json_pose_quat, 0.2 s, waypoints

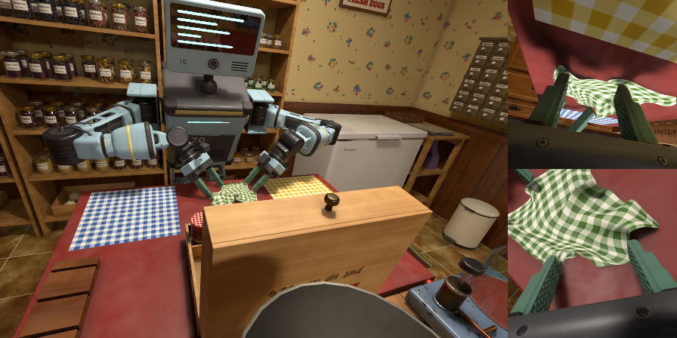R 447 -24 17, 41 54 -73, 79 -61 0, 73. L 442 113 21, 8 -67 -74, 99 11 0, 50. Base. Camera 1152 -178 468, -83 34 -45, 33 94 11
{"right": {"position": [0.447, -0.024, 0.017], "rotation": [0.162, -0.835, -0.411, -0.328], "gripper": 0.073}, "left": {"position": [0.442, 0.113, 0.021], "rotation": [0.271, 0.621, 0.695, -0.242], "gripper": 0.050}, "base": [0.000, 0.000, 0.000]}

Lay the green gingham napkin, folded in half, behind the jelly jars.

{"right": {"position": [0.450, -0.028, 0.010], "rotation": [0.156, -0.840, -0.408, -0.322], "gripper": 0.074}, "left": {"position": [0.444, 0.113, 0.020], "rotation": [0.271, 0.620, 0.695, -0.242]}}
